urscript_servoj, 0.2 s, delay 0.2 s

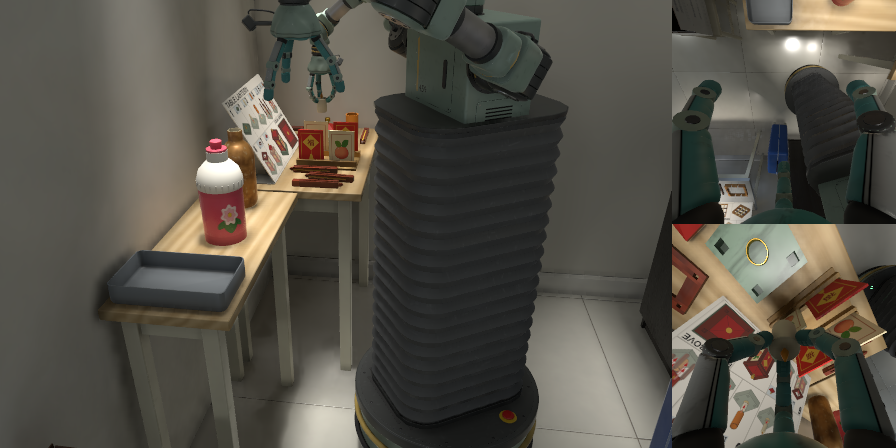R joints 29 117 -83 78 -62 60 30, 103 -754 948, 0 1 -100, 17 99 1, 30, tips 0 -23 145, 21 11 146, -20 11 145. L joints 118 22 -90 95 -104 121 -57, 447 68 1203, 0 0 -100, 0 -100 0, 142, tips 0 82 147, 71 -41 147, -71 -41 147. Torso joints 398. Base. Camera 789 1143 1465, -32 -83 -45, -93 37 -2
servoj([0.5043, 2.0338, -1.4540, 1.3585, -1.0908, 1.0503, 0.5289]) # right
rq_move(202) # right
set_thumb([0.000, -0.023, 0.145]) # right
set_index([0.021, 0.011, 0.146]) # right
set_middle([-0.020, 0.011, 0.145]) # right
servoj([2.0640, 0.3904, -1.5676, 1.6644, -1.8227, 2.1174, -0.9876]) # left
rq_move(0) # left
set_thumb([0.000, 0.082, 0.147]) # left
set_index([0.071, -0.041, 0.147]) # left
set_middle([-0.071, -0.041, 0.147]) # left
set_torso([0.398])
set_base([0.000, 0.000, 0.0000])

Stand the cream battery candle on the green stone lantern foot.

servoj([0.7219, 1.8432, -1.8423, 0.8194, -0.8752, 1.2287, 0.0461]) # right
rq_move(228) # right
set_thumb([0.000, -0.009, 0.139]) # right
set_index([0.001, 0.000, 0.136]) # right
set_middle([-0.001, 0.003, 0.136]) # right
servoj([2.0639, 0.3899, -1.5687, 1.6627, -1.8231, 2.1175, -0.9893]) # left
set_base([0.000, 0.000, -0.0002])
